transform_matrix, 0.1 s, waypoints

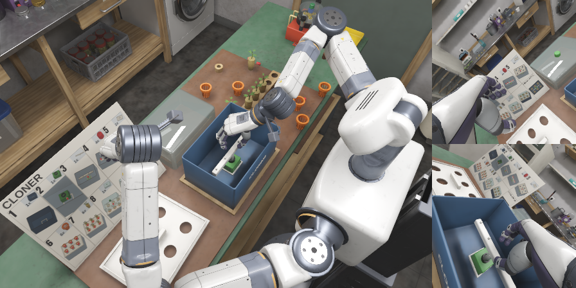R 416 -14 143, 9 7 -99, 81 57 11, 32, tips 15 24 124, 24 71 125, 7 70 125, -10 40 66, -21 39 60. L 520 280 337, 0 0 -100, -99 17 0, 59, tips 15 -10 124, 21 -85 126, 4 -84 125, -12 -85 122, -27 -87 109. Base. Camera 105 510 1022, 33 -46 -82, -82 -58 -1
right matrix: -0.574 0.814 0.090 0.416 0.819 0.570 0.069 -0.014 0.005 0.113 -0.994 0.143; gripper: 0.032; thumb: 0.015 0.024 0.124; index: 0.024 0.071 0.125; middle: 0.007 0.070 0.125; ring: -0.010 0.040 0.066; little: -0.021 0.039 0.060
left matrix: -0.170 -0.985 0.002 0.520 -0.985 0.170 0.000 0.280 0.000 -0.002 -1.000 0.337; gripper: 0.059; thumb: 0.015 -0.010 0.124; index: 0.021 -0.085 0.126; middle: 0.004 -0.084 0.125; ring: -0.012 -0.085 0.122; little: -0.027 -0.087 0.109
base: 0.000 0.000 0.000

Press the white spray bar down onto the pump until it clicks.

right matrix: -0.769 0.633 0.087 0.415 0.639 0.762 0.106 -0.015 0.000 0.137 -0.991 0.144; middle: 0.007 0.071 0.125; little: -0.021 0.039 0.059
left matrix: -0.168 -0.986 -0.002 0.521 -0.986 0.168 -0.004 0.279 0.004 0.001 -1.000 0.338; thumb: 0.015 -0.009 0.124; little: -0.028 -0.087 0.109
